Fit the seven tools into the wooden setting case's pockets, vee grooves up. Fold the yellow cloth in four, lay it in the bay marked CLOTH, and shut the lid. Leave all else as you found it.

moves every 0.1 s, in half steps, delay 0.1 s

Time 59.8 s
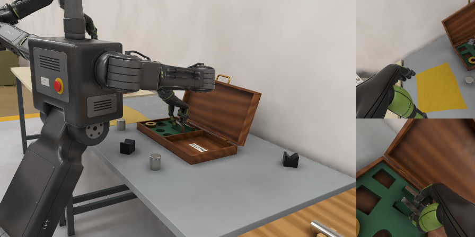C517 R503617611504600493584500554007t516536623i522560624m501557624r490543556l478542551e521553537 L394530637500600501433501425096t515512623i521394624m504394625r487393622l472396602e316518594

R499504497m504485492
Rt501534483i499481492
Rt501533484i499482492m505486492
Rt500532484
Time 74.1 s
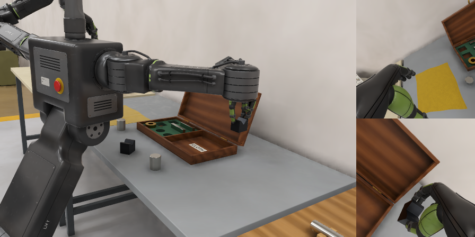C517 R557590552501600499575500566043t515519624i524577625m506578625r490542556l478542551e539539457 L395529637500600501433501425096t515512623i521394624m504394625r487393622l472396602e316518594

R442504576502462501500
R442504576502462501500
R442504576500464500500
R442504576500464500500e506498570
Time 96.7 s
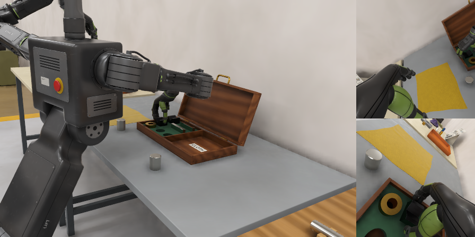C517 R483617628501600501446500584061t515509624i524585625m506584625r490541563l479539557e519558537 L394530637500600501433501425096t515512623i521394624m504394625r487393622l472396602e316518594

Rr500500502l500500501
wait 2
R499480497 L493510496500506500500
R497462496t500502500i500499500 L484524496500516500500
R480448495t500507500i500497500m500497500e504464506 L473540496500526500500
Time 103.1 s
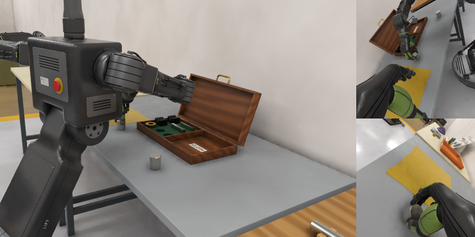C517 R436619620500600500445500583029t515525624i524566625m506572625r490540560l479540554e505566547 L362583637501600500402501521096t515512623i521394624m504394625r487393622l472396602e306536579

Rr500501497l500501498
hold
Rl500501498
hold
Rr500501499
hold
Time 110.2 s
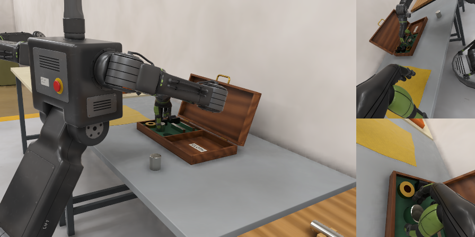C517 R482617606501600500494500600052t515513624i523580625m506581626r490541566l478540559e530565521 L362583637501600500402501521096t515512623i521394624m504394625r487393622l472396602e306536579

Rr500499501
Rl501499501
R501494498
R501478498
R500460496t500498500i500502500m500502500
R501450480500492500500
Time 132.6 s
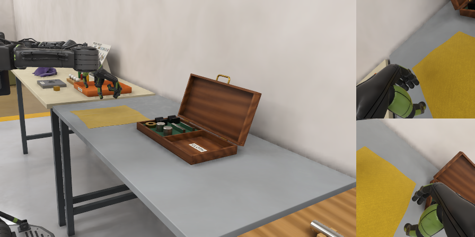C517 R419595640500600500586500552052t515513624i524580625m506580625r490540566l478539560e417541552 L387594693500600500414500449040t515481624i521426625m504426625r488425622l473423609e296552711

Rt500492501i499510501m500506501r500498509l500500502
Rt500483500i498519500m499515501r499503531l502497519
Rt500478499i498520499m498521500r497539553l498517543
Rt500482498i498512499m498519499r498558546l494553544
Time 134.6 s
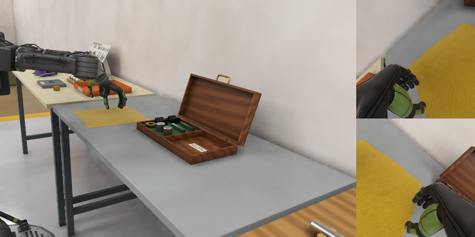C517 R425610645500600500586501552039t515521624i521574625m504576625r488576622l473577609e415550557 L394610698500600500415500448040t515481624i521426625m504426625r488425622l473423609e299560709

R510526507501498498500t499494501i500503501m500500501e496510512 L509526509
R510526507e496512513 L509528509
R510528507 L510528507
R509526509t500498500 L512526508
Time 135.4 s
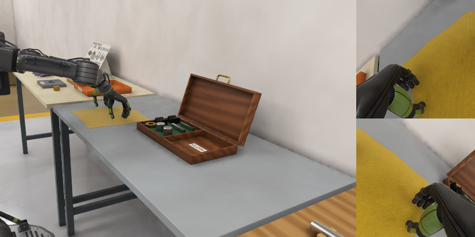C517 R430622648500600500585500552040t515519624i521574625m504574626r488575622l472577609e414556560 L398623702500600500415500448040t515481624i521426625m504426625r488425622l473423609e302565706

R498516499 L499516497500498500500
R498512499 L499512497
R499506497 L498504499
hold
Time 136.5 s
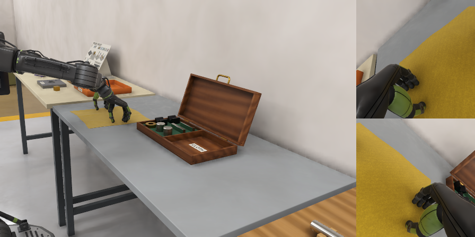C517 R430627649501600500585499552039t515519624i521573625m504574625r488575622l472576609e413558561 L398627702501600500415501447039t515480624i521427625m504427625r488426622l472424609e303567706

Rt500506500i500495500m500495500r500495500l500495500 Lt500496500i500505500m500504500r500505500l500505500
Ri500495500m500495500r500495500l500495500 Lt500496500i500505500m500504500r500505500l500505500
Rt500505500i500495500m500495500r500495500l500495500 Li500505500m500504500r500505500l500505500
Rt501506500i500495500m500495500r500495500l500495500 Lt500496500i500505500m500504500r500505500l500505500
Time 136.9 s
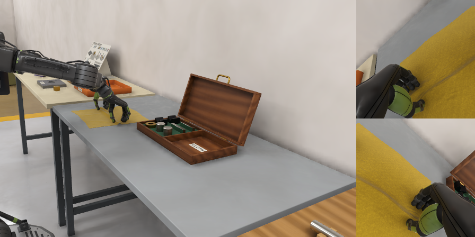C517 R430627649500600500585500552027t514524625i521566625m504566625r488567622l472568609e413558561 L398627702501600500415501447027t515475624i521433625m504432625r488433622l472432609e303567706

Rt501506500i500495500m500495500r500495500l500495500 Lt500496500i500505500m500504500r500505500l500505500
Rt501506500i500495500m500495500r500494500l501495500 L496504498t500496500i500505500m500504500r500505500l500505500
Rt500506500i500494500m500494500r500494500l501495500 Lt500496500i500505500m500504500r500505500l500505500
Rt500506500i500494500m500494500r500494500l500495500 Lt500495500i500505500m500504500r500505500l500505500
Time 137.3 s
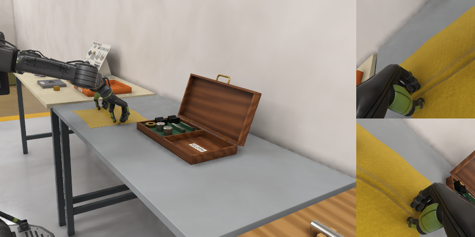C517 R430627649500600500585500552019t515528625i521562626m504561626r488561622l472563609e413558561 L398627702501600500415501447019t515472624i521437625m504437625r488439622l472437609e303567706

Rt500507500i500495500 Li500505500m500504500
Rt500507500l500498500 Lt500495500i500504500m500504500
Rt501507498i500496499m500498499r500493500l500493500 Lt500495500m500504500
Rt502520492i499488495m500493497r500493500l500492500 Lt500495500
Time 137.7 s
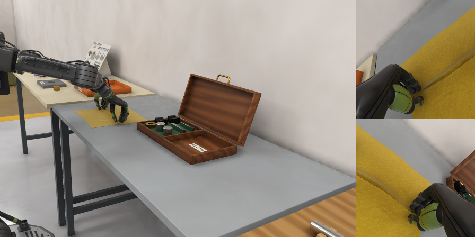C517 R430627649500600500585500552006t514534625i521556626m504555626r488556622l472558609e413558561 L398627702500600500415500447010t515467624i521443625m504442625r488443622l472442609e303567706

Rt503525489i499484494m500491497r500493499 Lt501488496i500507498m500502499r500505500l500505500
Rt502516494i499490496m500494498 Lt503474489i499515494m500506497r500506500l500506500
Rt501511496i500493498m500497499 Lt503470485i499518492m500508496r500506500
Rt501507498i500495499l501499500 Lt502476489i499515494m500507497
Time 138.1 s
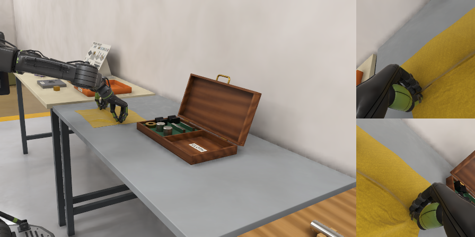C517 R430627649500600500585500552000t515542623i521551625m504552625r488548621l472550609e413558561 L398627702500600500415500447001t516461623i521445625m504444624r488447622l472446609e303567706

R499498497t501504499i500496499m500498499 L496500498t501479491i498514495m501506498
R499492497t501502499i499497499r500499500 L496494498t501483493i495512495m501503499
R499476497t501502500i499498499m500499500 L496478498t501486495i496511496r500501500l500501500
R499456497t501500500i500499500 L496458498t501490497i497509497m500502500
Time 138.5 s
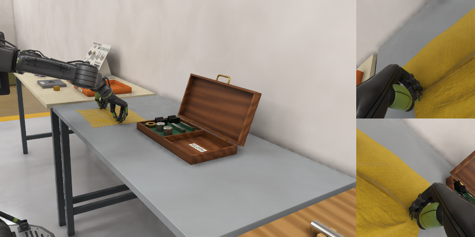C517 R430626649500600500585500552000t515542623i521550625m504551624r488548621l473549609e413558561 L398626702500600500415500447000t516458622i523445626m504447624r488450622l472448609e303566706

R499438497t500497501i500504500m500505501r500504501l499502500e508464497 L498436499t501494498i498508497m500501500
R498426499i500504500r500508500l500506500 L497428496t500497499i499507498r500501500l501501500
R499436497r500508500l499506500 L499436497t500498499i499506498e503468508
R499454497l499506500 L500454500t500499500m500500501
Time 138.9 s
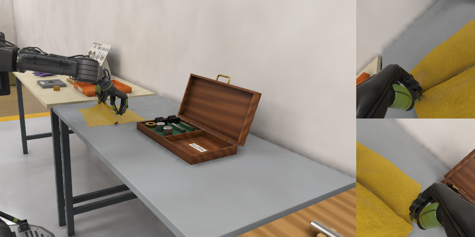C517 R430613649501600500585499552000t515539624i521554625m504555625r488552621l472553609e415550559 L398613702500600500415500447000t516459623i521445626m504447624r488451622l472449609e302560708

R499476497l500504500 L498474499t500499500i499504499l500501500
L499490497t499500500
hold
Li500504499r500501500
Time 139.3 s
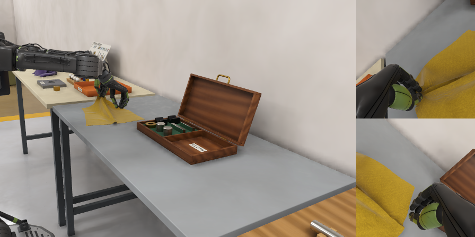C517 R430609648500600500585500552002t515539624i521555625m504556625r488555621l472558609e415548559 L398609702500600500415500447000t516460624i521446626m504447625r488452622l473450609e302558708

Lt500499500i500503499
Lt500499500
hold
Lt500499500
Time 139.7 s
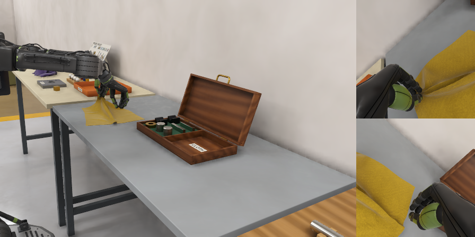C517 R430609648500600500585500552002t515539624i521555625m504556625r488556621l472558609e415548559 L398609702500600500415500447000t515462624i521447626m504447625r488453622l472450609e302558708

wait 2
Ll500501500
hold
R498500499t500487500i500512500m500512500r500509500l499511500
R496506500t500479500i500519500m500517499r500521500l500520500
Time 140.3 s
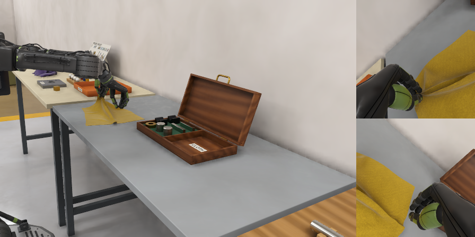C517 R430609649500600500585500552002t515538624i521556625m504556625r488556621l472558609e415549559 L398609702500600500415500447000t515462625i521447626m504447625r488453622l472451609e302558708

R493510501i500519500m500515500l500517500
R492512503m500511500l501511500
R492512503
R492514503m500504500
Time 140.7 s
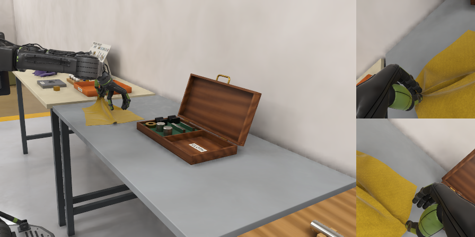C517 R428611649500600500585500552041t515518624i521576625m504574625r488576621l472578609e415550560 L398609702500600500415500447000t515462625i521447626m504447625r488453622l472451609e302558708

R492514503
R492514503
R492514503
R492514503
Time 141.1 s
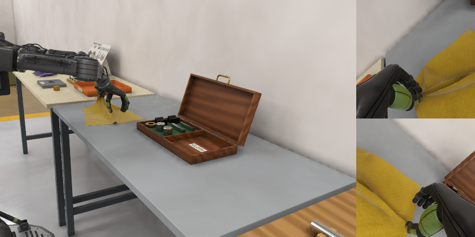C517 R427615651500600500585500552044t515518624i521576625m504577625r488576621l472578609e414552562 L398609702500600500415500447000t515462625i521447626m504447625r488453622l472451609e302558708

R493516501
R494520499
R496526500
R498528499
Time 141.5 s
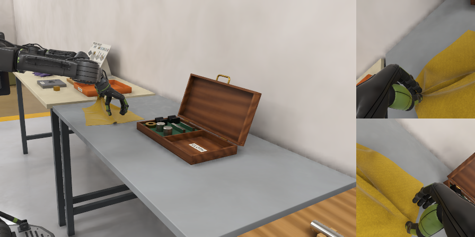C517 R426619651500600500585500552044t515518624i521576625m504577625r488576621l472578609e413555563 L398609702500600500415500447000t515462625i521447626m504447625r488453622l472451609e302558708

R499528497e496510509
R499524497
R498518499
R497516496
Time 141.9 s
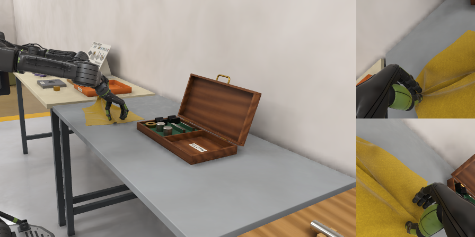C517 R426626651500600500585500552044t515518624i521576625m504577625r488576621l472578609e412558564 L398609702500600500415500447000t515462625i521447626m504447625r488453622l472451609e302558708

R499510497
hold
hold
Rt501500501
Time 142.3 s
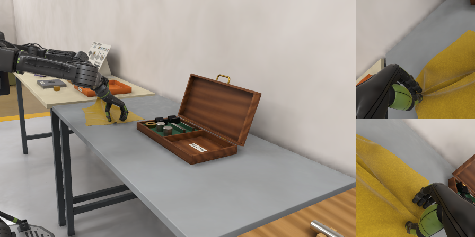C517 R426627652500600500585500552044t515517624i521576625m504576625r488576621l472578609e412558564 L398609702500600500415500447000t515462625i521447626m504447625r488453622l472451609e302558708

hold
Rt501505500i500498500m500499500r500495500l500495500
Rt501516497i500492499m500496499
Rt502526494i500487498m500493499
Rt502523494i500488498m500493499r500497500l500497500
Rt501509498i500494499r500495500l500495500
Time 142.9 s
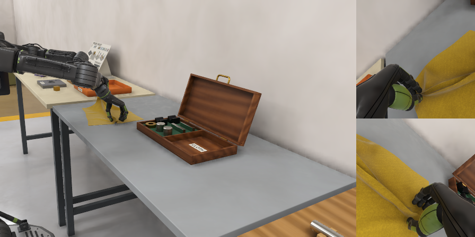C517 R426627652500600500585500552025t516531622i521569624m504573624r488572621l472574609e412558564 L398609702500600500415500447000t515462625i521447626m504447625r488453622l472451609e302558708

Rt500498501i500498500m500497500r500494500l500494500
Rt499492503i500501501m500499501r500494500l500495500
Rt499497502i500499501m500498501l500496500
Rt501512496i500492498m500494499
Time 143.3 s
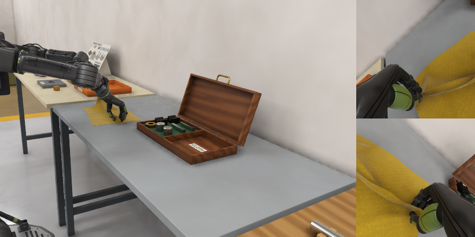C517 R426627652501600500585499552013t516538621i521563624m504568624r488566621l472568610e412558564 L398609702500600500415500447000t515462625i521447626m504447625r488453622l472451609e302558708

Rt503528487i500484495m501490497r500498500l500497500
Rt504529485i499483494m501489497r500497500l500497500
Ri499485495r500496500l500497500
Rt503521488i499483493m500493498r500496500l500497500
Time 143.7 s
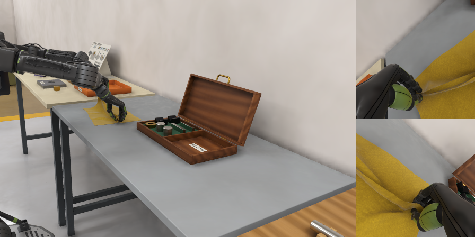C517 R426627652500600500585500552000t516547618i521559623m505560622r488563621l472564610e412559564 L398609702500600500415500447000t515462625i521447626m504447625r488453622l472451609e302558708

R500500496t504521488i500481493m500493498r500496500l501496500
R500496496t504522487i499480492
R499488497t503522487m500492497r500497500l500497500
R499470497t503523486i499479491m500492497l500497500
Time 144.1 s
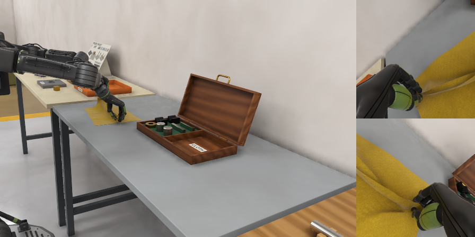C517 R426627651500600500585500552000t517549618i521560624m504558623r488558622l473560610e412558564 L398609702500600500415500447000t515462625i521447626m504447625r488453622l472451609e302558708

R499450497i502478491r500498500
R499434497
R498428499t504522487m501491497r500498500l500499500e507460499
R498440499t504522487i492483493m501490496l500499500
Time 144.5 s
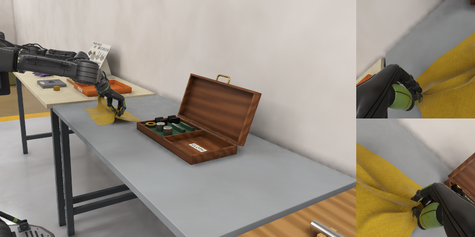C517 R426618651500600500585500552000t516551618i527555624m504558624r488556622l472557610e414554563 L398609702500600500415500447000t515462625i521447626m504447625r488453622l472451609e302558708

R501460498r500498500l500498500
R501478498t505522487i494481492m500489495
Ri500479490m501487494r500498500
Rt508523486i499478490l500499500
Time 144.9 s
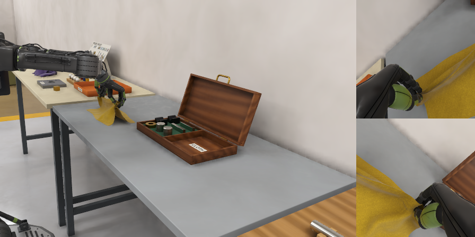C517 R426609651500600500585500552000t512552618i520557625m504560626r488554622l472555610e414549562 L398609702500600500415500447000t515462624i521448626m504447625r488453622l472451609e302558708

Ri494481491m501486493l500498500
Rr500499500
hold
Ri497479490
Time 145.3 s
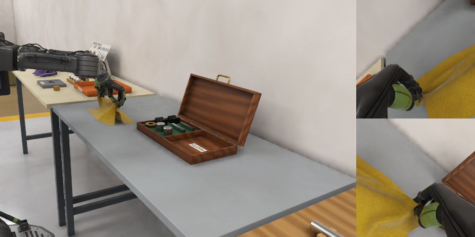C517 R426609651500600500585500552000t512553617i522555625m504560626r488552622l472554610e414549562 L398609702500600500415500447000t515462624i521448626m504447625r488453622l472451609e302558708

Ri498479490
Rt508522486
Rm501485493
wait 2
R504488500 L504486502
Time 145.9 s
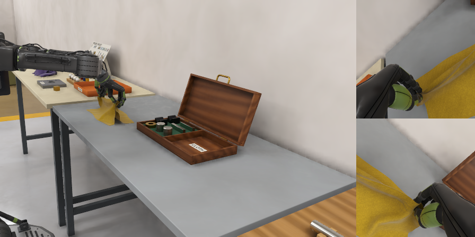C517 R426609651500600500585500552000t511553618i521555625m504560626r488552622l472553610e414549562 L398609702500600500415500447000t515462624i521448626m504447625r488453622l472451609e302558708

R514472503 L511470505
R527452509 L521450511
R540436513 L530432517
R546424516 L535420520
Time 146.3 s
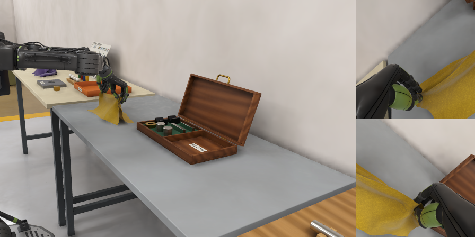C517 R430602653500600500585500552000t511553618i521555625m504560626r488552622l472553610e414546563 L402602704500600500415500447000t515462624i521448626m504447625r488453622l472451609e304556708

R546422516 L535418520
R529438505501500498500e497466510 L516440508501500498500e526482493
R503464490504500496500 L487470491503500495500e487486507
R478492478505500494500 L462502477505500494500
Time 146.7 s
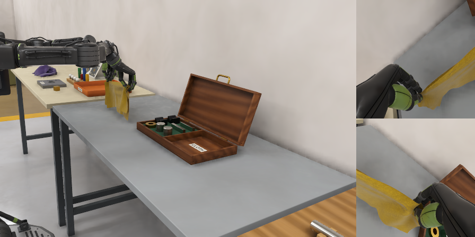C517 R438588655501600500585499553000t511553618i521555625m504560626r488552622l472553610e414539565 L407588707501600500415500447000t515462624i521448626m504447625r488453622l472451609e310550707

R459516471504500493500 L453520470505500494500
R453530468503500495500 L452530467504500493500
R453536468503500495500 L453534470503500495500
R453534468504500496500 L453536470503500495500
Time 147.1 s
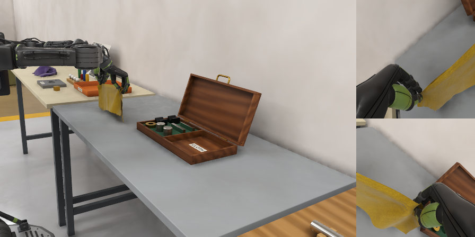C517 R430592650506600503585493553000t511553618i521555625m504560626r488552622l472553610e415540559 L397592701506600503415507447000t515462624i521448626m504447625r488453622l472451609e301552710

R453536468504500496500e504516479 L453536468505500494500
R453538468507500490500 L453538468507500490500
R452540467511500483500 L453540468511500483500t500501500i500496500m500498500r500492500l500494500
R452544467512500479500 L453546470512500479500l499491501
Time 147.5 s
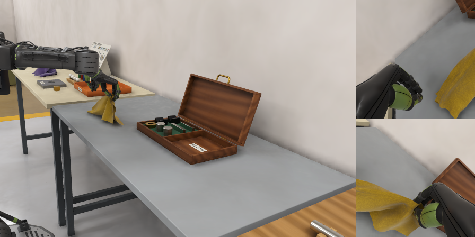C517 R420600644513599508584485552000t511553618i521555625m504560626r488552622l472553610e416544555 L388601696513599508416515448000t515461624i521448625m504447625r488453622l472451609e292556711

R453546468513500478500 L455546469512500479500r500493500l500492500
R457546470512500479500e495540502 L459542471513500482500r500497500
R461542474511500483500 L461540474512500484500
R462538477509500487500 L465538476510500485500
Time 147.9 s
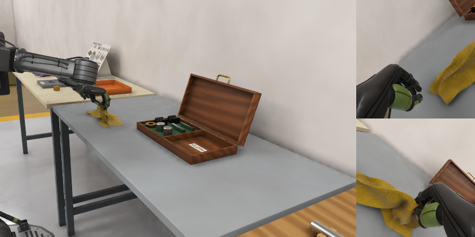C517 R410611637529594517580466549000t511553618i521555625m504560626r488552622l472553610e415556553 L378612689529594518420534450003t515462624i521444625m504445625r488445622l472443609e279566710

R462538477509500487500r500499500 L465538476509500487500e473522491
R465540476509500487500 L465538476508500488500
R465540476509500487500 L465538476509500487500
R467534477508500488500 L469534478508500488500
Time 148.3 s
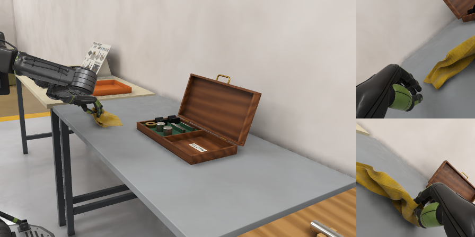C517 R403620633538589523576455547000t511553618i521555625m504560626r488551622l472553610e412565555 L370620685538589524424545453003t515462624i521444625m504445625r488444622l472442609e273572708

R473524482507500490500e488528510 L476524481506500492500t500501500i500499500m500499500r500498500l500498500
R486514488t508518490i498483492m501488494r500502500l500502500e494514508 L486514488503500495500t500513500i500487500m500487500r500491499l500490500
R496506496501500498500t505499500i499496497m500497497r499509500l498509500e496508503 L494506495502500496500t500513500i500486500m500486500r500486500l500490500
R499500497t505478506i501510500m500507499r500516500l499515500e499500502 Lt500511500i500489500l500491500
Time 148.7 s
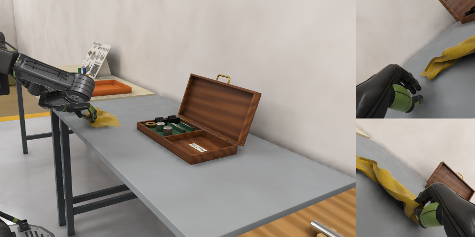C517 R399624631543587526574450546000t509553618i519556625m503561626r488554622l472556610e411570556 L367624683543586526427550454021t515471625i521435625m504435625r487437621l472435609e271575706

Rt506471507i502513501m501509499r500513500l500514500 Ll500493500
Rt507468506i501514501m501509499r500510500l501509500
Rt501485502i500508501m500505500r500505500l501506500
Rt500496500i500502500m500501500
